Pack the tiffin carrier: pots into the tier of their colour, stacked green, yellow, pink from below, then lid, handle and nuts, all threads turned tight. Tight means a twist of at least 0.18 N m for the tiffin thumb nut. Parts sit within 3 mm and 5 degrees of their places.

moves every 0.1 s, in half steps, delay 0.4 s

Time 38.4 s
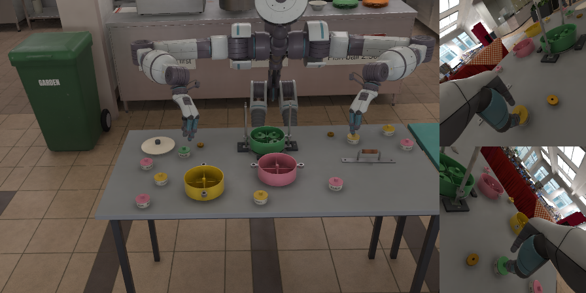C532 R457729641483598486548496413010t521537653i523580654m509554592e395680769 L638734657498600495552505585011t522464653i523420655m508446593e736684760

hold
R502512500t500501500
R502524500500498500500t500504500i500497500
R500524498
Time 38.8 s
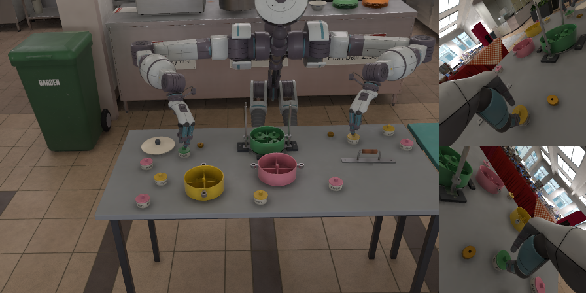C532 R454734639483597486548495412010t521537653i523580654m509554592e395681769 L638734657498600495552505585011t522464653i523420655m508446593e736684760

R500514498t500504500i500496500
R500508500t500504500i500496500
Rt500504500i500496500
Rt500504500i500496500
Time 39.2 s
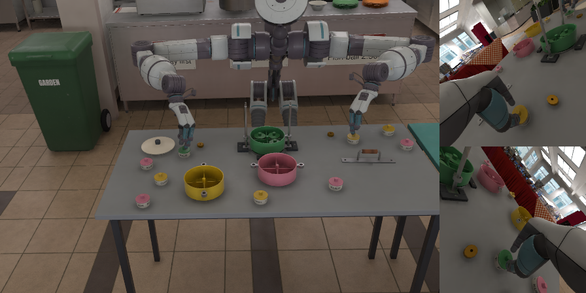C532 R454737639483597485549495413008t521538653i523579655m509554592e395682769 L638734657498600495552505585011t522464653i523420655m508446593e736684760

R500502500t501500500i500501500
Rt501503499i500497499
Rt501507498i501493498m500500496
Rt502510497i502490497
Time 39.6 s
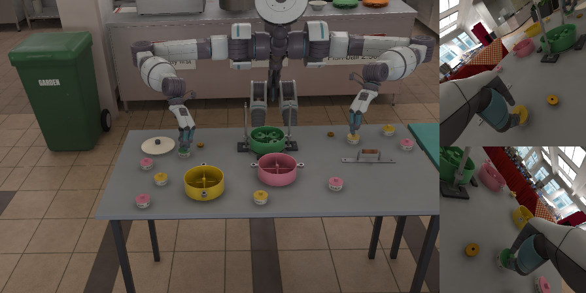C532 R454739639483597485549495413002t521542653i524575655m509554592e395682769 L638734657498600495552505585011t522464653i523420655m508446593e736684760

Rm500500496
Rt502510497m500500496
Rt501506498i500494498m500500496
Rt501503499i500497499m500500496
Rm500500496
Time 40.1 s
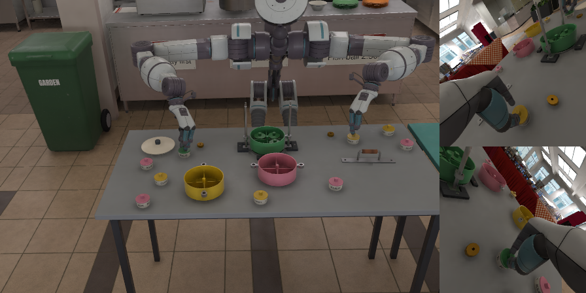C532 R454739639483597485549495413000t521544653i524573655m509554589e395682769 L638734657498600495552505585011t522464653i523420655m508446593e736684760

R500498500m500501497
R500488500m500501499
R504476498
R521464494
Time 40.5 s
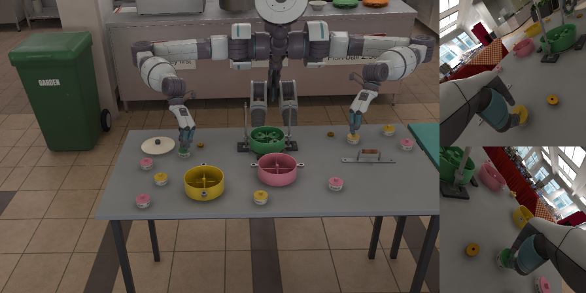C532 R454739639483597485549495413000t521544653i524574654m509554584e395682769 L638734657498600495552505585011t522464653i523420655m508446593e736684760

R544458489
R566456481t501505499i501495499e512478449 Le502500500
R585460475t501506499i501494499m500500499e516472431
R595464474t501507498i501493498m500500498e521474424
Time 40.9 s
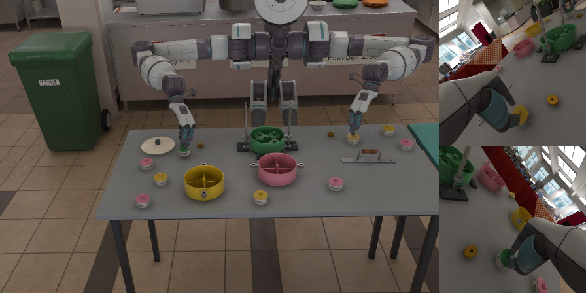C532 R455735639483597485549495413001t521543653i524574655m509555582e395682769 L637734657498600495552505585011t522464653i523420655m508446593e736684760

R599472475t501508498i501492498m500500497e525478420
R599474475t501509497i501491497e529478419
R599476477i501491497e533478419
R601476479t501510497i502490497e537474422
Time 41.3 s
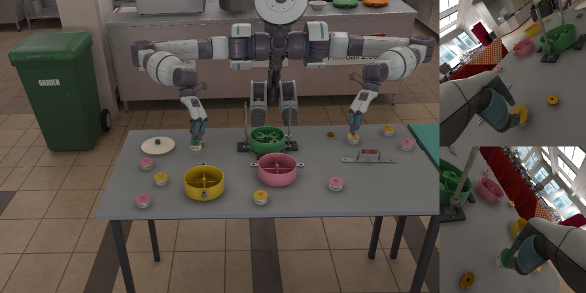C532 R470726635483597485549495413000t521544653i524573655m509555582e397678759 L638734657498600495552505585011t522464653i523420655m508446593e736684760

R601476481e541472422
R602474487e545472424
R601472493500498500500e546472429
R600472505e545476435
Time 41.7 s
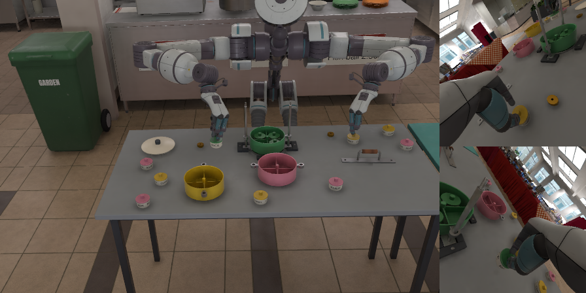C532 R492721630483597486549496413000t521544653i524573655m509555579e403673741 L637734657498600495552505585011t522464653i523420655m508446593e736684760

R597472517e545474443 Le500504502
R585478532e537478456
R570486544e523484472
R551494552e516484486
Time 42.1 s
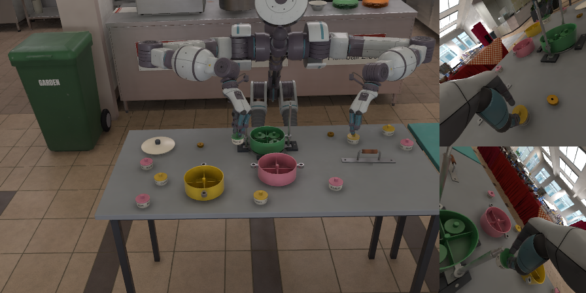C532 R514715627482597486549496413000t521544653i525573655m509555579e413667725 L638734657498600495552505585011t522464653i523419655m508446593e736685760

R534508554
R521524543
R513534526
R507534513
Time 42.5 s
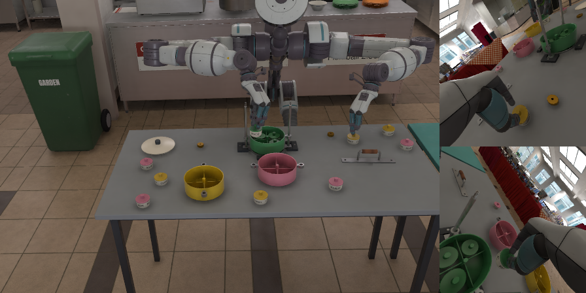C532 R531711635482597485550496413000t521544653i525573655m509555579e421662715 L638734657498600495552505585011t522464653i523420655m508446593e736685760

R504528504
R500514500
hold
hold
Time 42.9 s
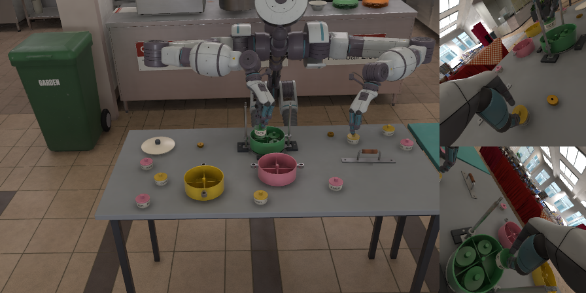C532 R535717643482597485549496413000t521544653i525573655m509555579e422662714 L638734657498600495552505585011t522464653i523420655m508446593e736686760

hold
R500516500
R500534498e498512498
R498548498e498520496
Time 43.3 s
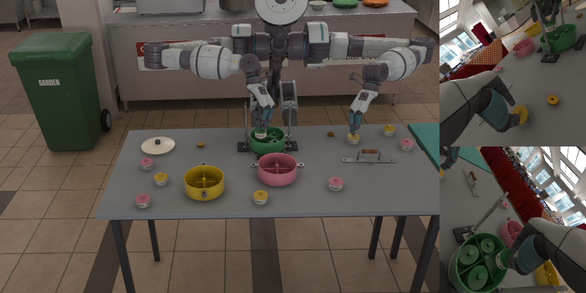C532 R535719643483597485550496413000t521544653i525573655m509555579e422664713 L638734657498600495552505585011t522464653i523420655m508446593e736686760

R500554498e496522498
R500550500
R500540500t501508498i501492497m500501499
R500526500t501507499i500493498
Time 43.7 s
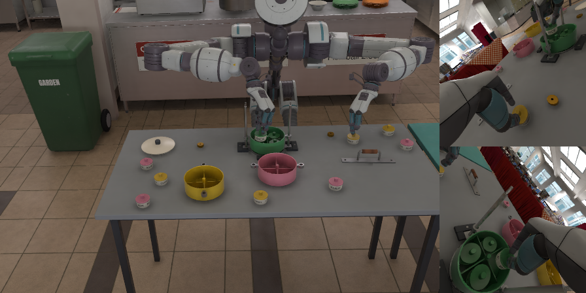C532 R535724643483597485549496413000t521544653i525573655m509555579e422666713 L638734657498600495552505585011t522464653i523420655m508446593e736686760

R500516500t501504499i500496499m499500500
Rm500499502
Rt501505499i501495499
R500502500t501506498i501493498
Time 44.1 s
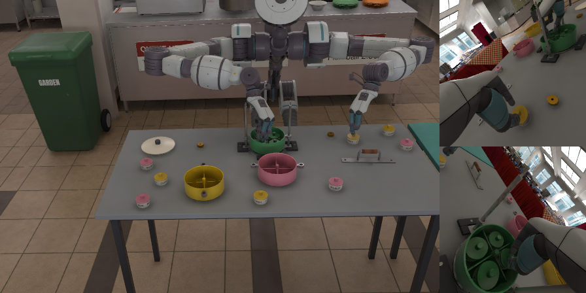C532 R535734643483597486550496413000t521544653i525573655m509556579e422670712 L638734657498600495552505585011t522464653i523420655m508446593e736685760

Rt501507498i501492497
Rt501506498i501494498m500500499
R500498500t500502500i500498500
R500496500t500499500i500501500m499500500
R500496500i500501500m500500501
R500496500t500499500i500501500
R500496500t500499500i500501500
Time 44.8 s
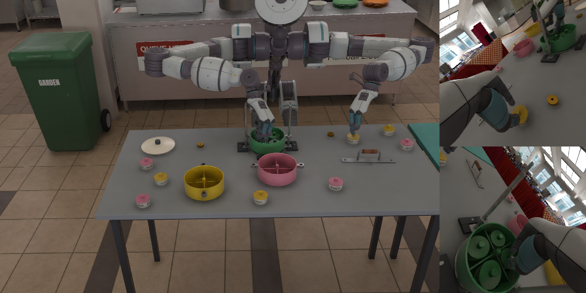C532 R535735643483597485550496413000t521544653i524573655m509555580e422672712 L638734657498600495552505585011t522464653i523420655m508446593e736685760

R500494500t500497500i499503500
R500486500500502500500t500493500i499506500m500500502
R500472500500506498500t500493500i499506500m500501505
R498452498500512498500m499500506e504472500 Le500502500
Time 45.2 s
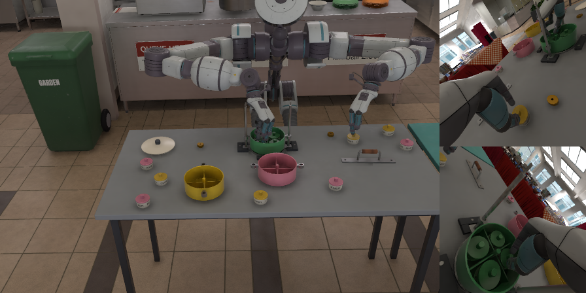C532 R535734643483597485550496413002t521542653i524575655m509555580e422671712 L638734657498600495552505585011t522464653i523420655m508446593e736685760

R493436491500516496500m499501505e508462501
R481428474498522496500m500500503
R467428454498528496500m500500503
R453438438501532494500m500500503
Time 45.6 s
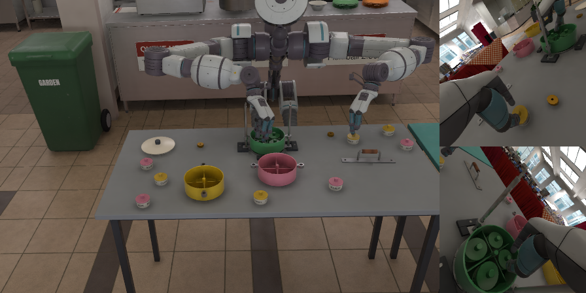C532 R535731643483597486548496412011t521536653i523580655m509555583e422670712 L638734657498600495552505585011t522464653i523420655m508446593e736685760

R445452430501536494500m500500503e502482500
R438472427499536494500e502488500
R436490428499536494500m500500502e504496496
R433506430499538494500m500499502
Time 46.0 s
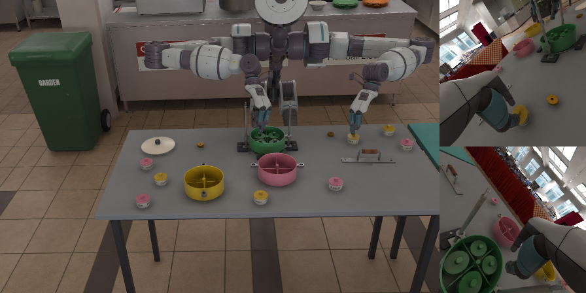C532 R531716638484598488533494406014t521534653i523582655m509555588e423663712 L638734657498600495552505585011t522464653i523420655m508446593e736686760

R435518430497538494500
R435522430496536496500
R435522432498536496500e509508487
R435522432498536496500e514504483
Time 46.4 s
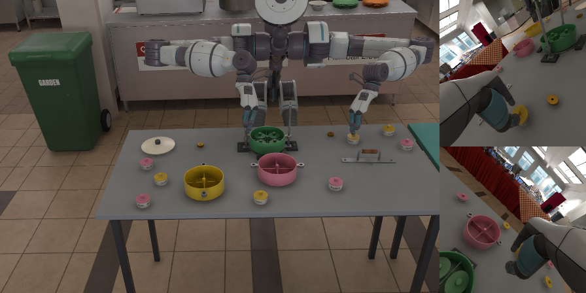C532 R519709622487599492506493400014t521534653i523582655m509555591e424661712 L638734657498600495552505585011t522464653i523420655m508446593e736686760

R435522430496536496500
R432524428497536494500
R428528426499536494500
R430530426498534496500e525512473
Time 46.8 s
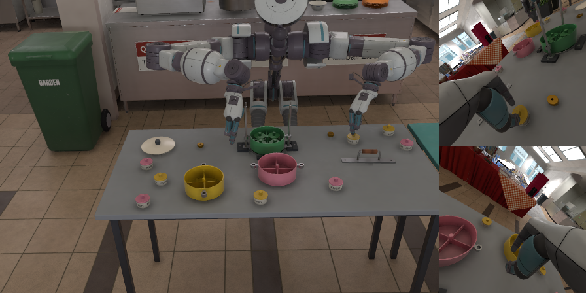C532 R505713607490599495478493403013t521534653i523582655m509554593e425664709 L637734657498600495552505585011t522464653i523420655m508446593e736686760

R435536430496530496500e525514473
R450540444496524498500e521518478
R464546462498518500500e516518484
R482538480498512500500
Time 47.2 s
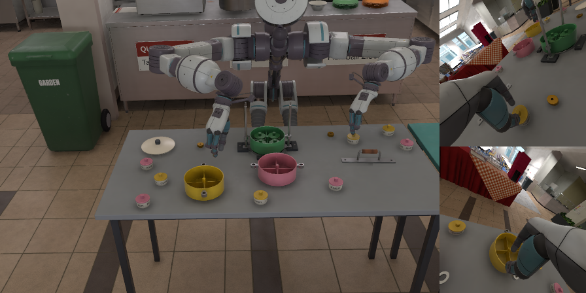C532 R490718592494600497452495412013t521534653i523582655m509554593e429667705 L638734657498600495552505585011t522464653i523420655m508446593e736686760

R493530493498508500500
R498516498
hold
R502500500
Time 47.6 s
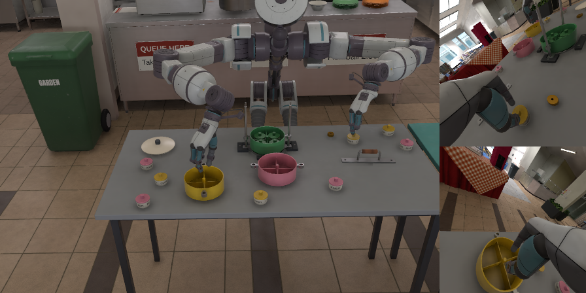C532 R479726579496600498436496423013t521534653i523582655m509554593e434670699 L638734657498600495552505585011t522464653i523420655m508446593e736686760

hold
hold
hold
R498516500t500503500i500496500
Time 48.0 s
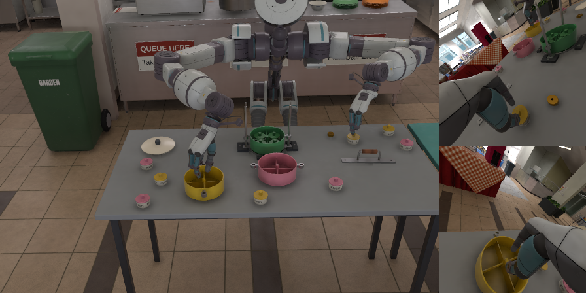C532 R478730578497600497434495425013t521534653i523582655m509554593e435672699 L638734657498600495552505585011t522464653i523420655m508446593e736686760

R498530500t501505500i501494500
R498536500i501494500
R500530500t500504500i501494500
R500522500t500504500i501495500
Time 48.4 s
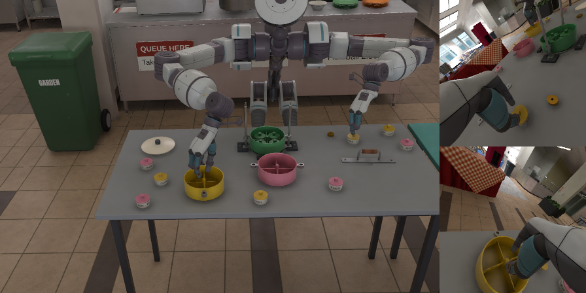C532 R478730578496600497434495425013t521534653i523582655m509554593e435672699 L638734657498600495552505585011t522464653i523420655m508446593e736686760

R500514500i501494500
Rt500504500i501494500
Rt500504500i500499500
Rt500502499i500496498
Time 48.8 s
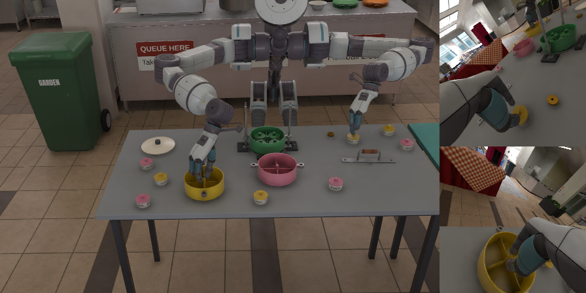C532 R478737578496600497434495425004t522540653i524574655m509554593e435675698 L638734657498600495552505585011t522464653i523420655m508446593e736686760

Rt501506498i501492497m500500497
Rt501509497i502488496m500499496
Rm500500496
Rt501510497m500500496
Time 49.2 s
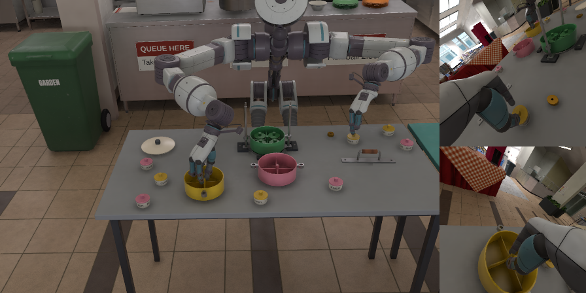C532 R478738578496600497434495425000t522542654i524572656m509554593e435676698 L638734657498600495552505585011t522464653i523420655m508446593e736686760

Rm500500496
Rm500500496
hold
Rm500500496
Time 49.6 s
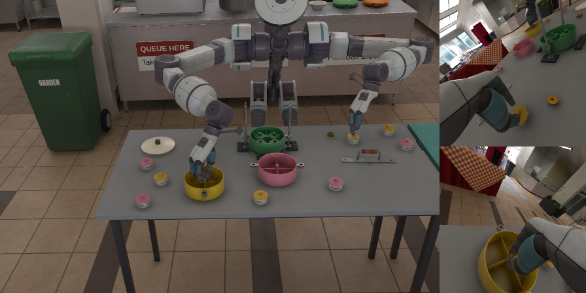C532 R478738578496600497434495425000t522543653i525570655m509554588e435676698 L638734657498600495552505585011t522464653i523420655m508446593e736686760

hold
R502498500m500500496
R502488500500496500500
R504474502500492500500m500501498e495484506
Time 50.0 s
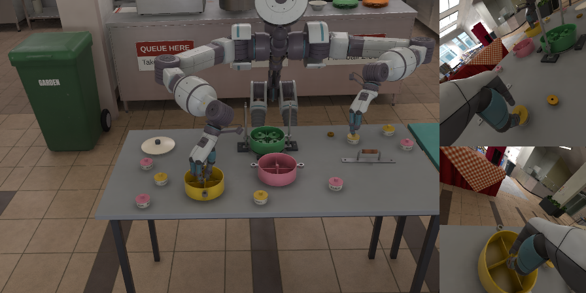C532 R478738578496600497434495425000t522543653i525570655m509554584e435676698 L638734657498600495552505585011t522464653i523420655m508446593e736686760

R515454514500488500500e489476513
R531436526500484500500e488472515 Le500494498
R548432538500478500500e481470522
R561430545500470500500
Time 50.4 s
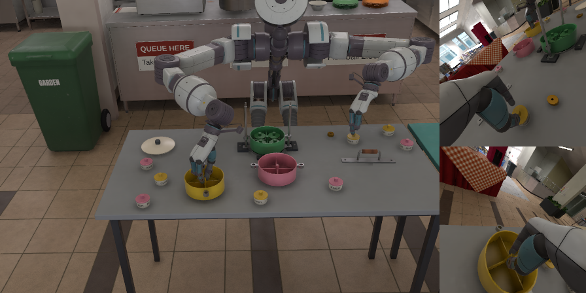C532 R478737578496600497435495424000t521543653i525570655m509554580e435676698 L638734657498600495552505585011t522464653i523420655m508446593e736686760

R566440554500466500500
R570444554500466498500
R571448552502464498500e488478519
R569450550502464498500e490478515
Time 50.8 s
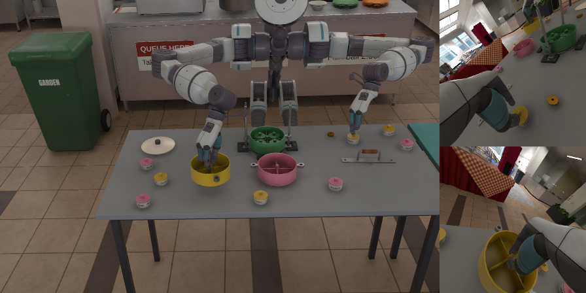C532 R486724585497600496447495415000t521543653i525570655m509555579e432670702 L637734657498600495552505585011t522464653i523420655m508446593e736685760

R567450546502464498500e493484511
R566450544502464498500e497482508
R566450542500462498500e497482508
R568454540500462498500e502486502
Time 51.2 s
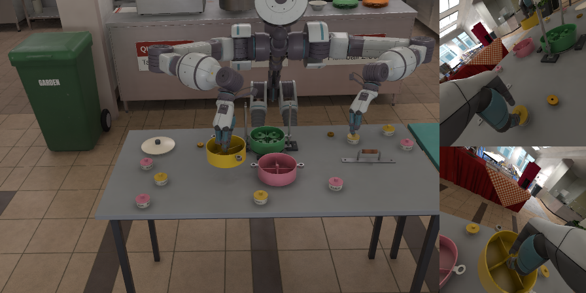C532 R501713596498600495471495404000t521543653i525570655m509555579e428666706 L637734657498600495552505585011t522464653i523419655m508446593e736685760

R568450536502464498500e509486495
R568452536502464500500e511484493
R568450540500464500500e509486495
R565452549500464498500e506484499
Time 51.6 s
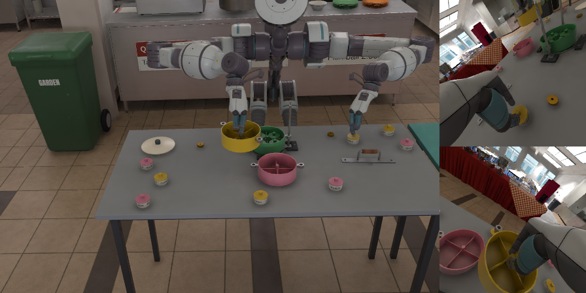C532 R516702606499600495498495400000t521543653i525570655m509555579e427662709 L638734657498600495552505585011t522464653i523420655m508446593e736685760

R557458563502464498500e500488504
R550462576502462498500e493494509
R537472587502464498500e482498520
R526480595502466498500e475502527
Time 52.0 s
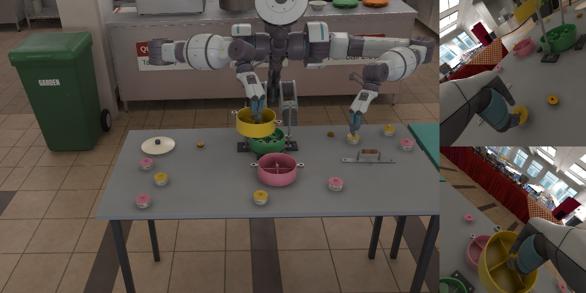C532 R530692614500600495525495403000t521543653i525570655m509555579e429659708 L638734657498600495552505585011t522464653i523420655m508446593e736685760

R518492595502470498500e473508529
R513504584502476498500e475508527
R509518563502482498500
R505526543502486500500
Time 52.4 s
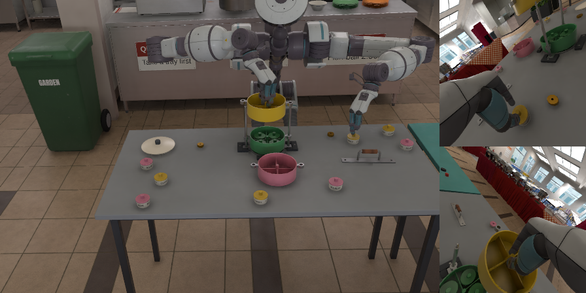C532 R540685631502600496550495413000t521543653i525570655m509555579e427657710 L638734657498600495552505585011t522464653i523420655m508446593e736685760

R502530522504490500500t503510498
R501524506502494498500
R502514500
R500504500502498500500
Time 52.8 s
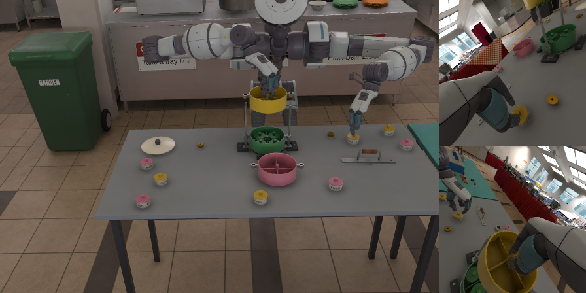C532 R543687648503600496564495423000t521543653i525570655m509555579e421658716 L638734657498600495552505585011t522464653i523420655m508446593e736685760

hold
hold
hold
R500498500500504504500
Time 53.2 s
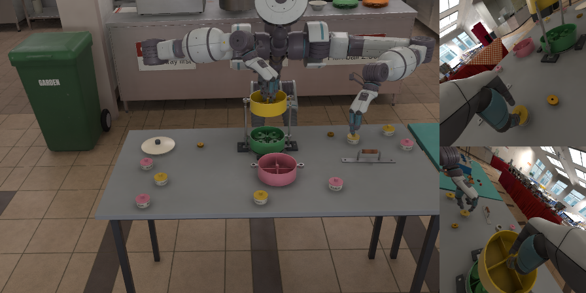C532 R543691650503600497567495426000t522543653i525570655m509555579e420662717 L637734657498600495552505585011t522464653i523420655m508446593e736685760

R500500500501506506500
R502502500502504504500
R500504500
R500506500
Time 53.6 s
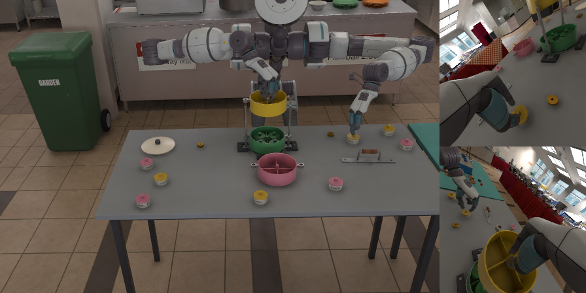C532 R543691650503600498567496426000t522543653i525570655m509555579e420662716 L637734657498600495552505585011t522464653i523420655m508446593e736685760

R500508500
R500510502
R500510502
R500508500
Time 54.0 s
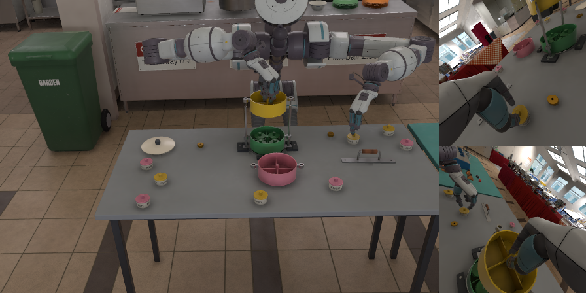C532 R543692650500600498565499424000t522543653i525570655m509555579e421661715 L638734657498600495552505585011t522464653i523420655m508446593e736685760

R500508500
R500508500
R500510500
R500510500
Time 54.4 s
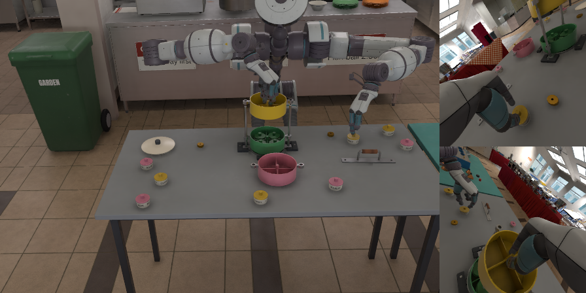C532 R543695650500600498565498424000t522543653i525570655m509555579e421662715 L638734657498600495552505585011t522464653i523420655m508446593e736685760

R500510500e498496504
R500508500e498496504
R500508500
hold
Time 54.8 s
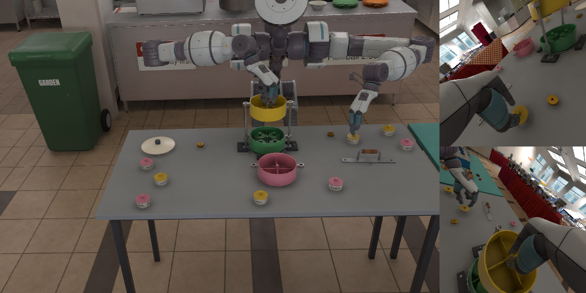C532 R543697650500600498565498424000t522543653i525570655m509555579e421663715 L638734657498600495552505585011t522464653i523420655m508446593e736685760

hold
R500498502
hold
R500500500 L500502500i500501500
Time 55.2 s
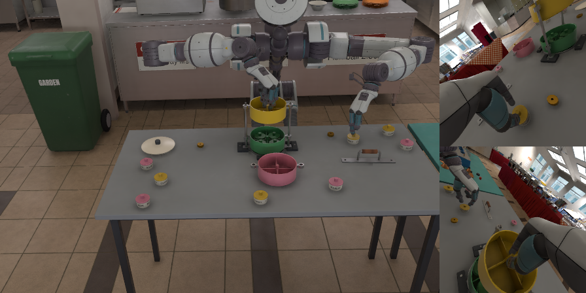C532 R543699650500600498565498424000t522543653i525570655m509555579e420663716 L638734657498600495552505585011t522464653i523420655m508446593e736685760

R500514500 L500514500t500496500i500504500
R500532500 L500524502500500502500
R500550500 L498522502i500504500
R500558500 L498514500t500497500i501504500
R500562500e498522500 Li501504500
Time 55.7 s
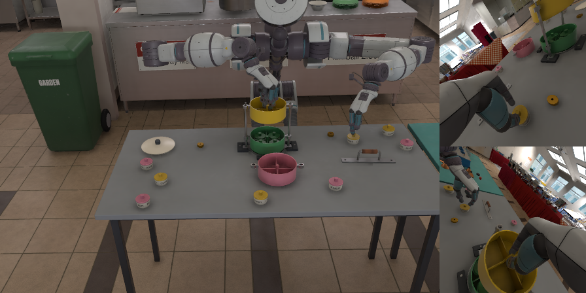C532 R543699650500600498565498424000t522543653i525570655m509555579e420663716 L638734657498600495552505585011t522464653i523420655m508446593e736685760

R500560500e500516500 L500502500t499497500i500504500
R500552500 Lt499497500i500504500
R500542500 Lt500501500i500501500
R500528500 Lt500497499i500504498m500500499
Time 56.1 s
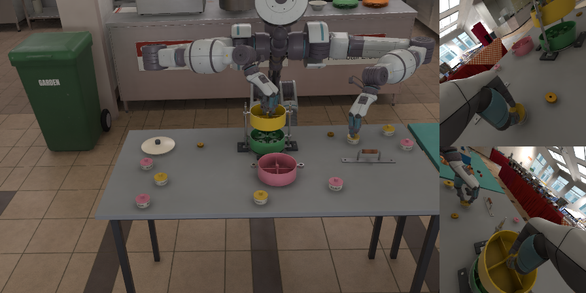C532 R543709650500600498565498424000t522543653i525570655m509555579e420668715 L637738657497600495552506585004t522460653i524425655m508446593e736686760

R500514500t503511496i501491497 Lt501493498i502508497m500500496
Lt501490498i502510497
Lm500500496
Lm500500496
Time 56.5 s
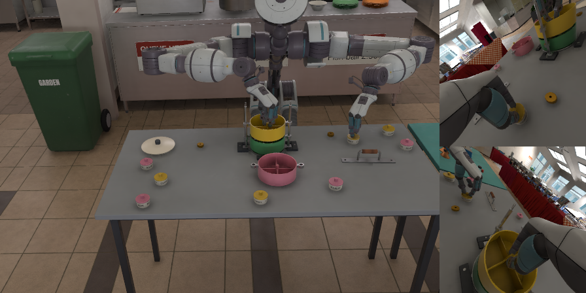C532 R543721650500600498565499424000t522543653i525570655m509555579e419672716 L637738657497600495552506585002t521458653i524427655m508446593e736685760

Li501510497m500500496
R500500500 Lm500500496
Lm500500496
R500502500t502508498i501493498
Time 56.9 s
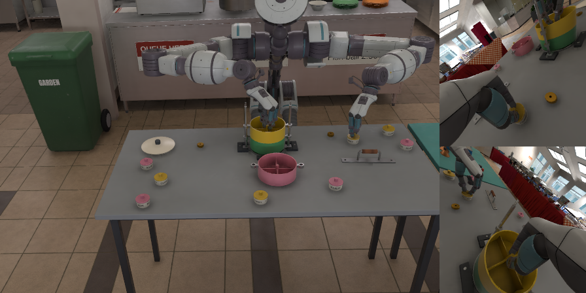C532 R543723650500600498565498424000t522543653i525570655m509555579e419673716 L637738657497600495552505585000t522457653i525428655m508445589e736685760

R500500500t500503499i500498499 L500492500m500500496
R500498498t500499500i500501500 L496478498
R500496498500502502500 L481462492
R500496500t500499500i500501500 L463452488t501491497m500499498
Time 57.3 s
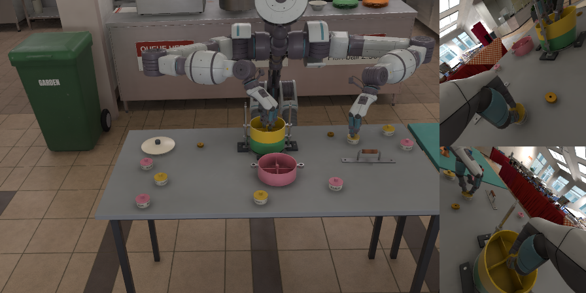C532 R543723650500600498565498424000t522543653i525570655m509555579e419673716 L637738657497600495552505585000t522457653i524428655m508445583e736685760

R500498500500500500500i500501500 L444448480
R500496500t501497500i500503500 L426446474
R498486500t501493500i499508500m500500502 L417450471500502500500
R498474500t500492500i499509500m500500505 L413454470e460488403
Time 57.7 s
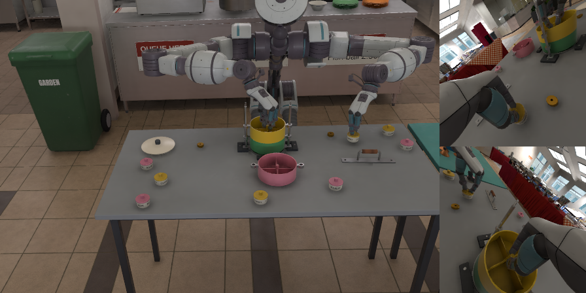C532 R543723650500600498565499424001t522541653i524572655m509555579e419673715 L636734657497600495552506585000t521458653i524428655m508445580e736685758

R498464496t500495500i499507500m500499505e502482500 L413456470500504500500
R499458488t499499500i499503500m500499509 L413456470
R496464465m500501505 L411458470500504500500
R492478443m500501505 L411464470
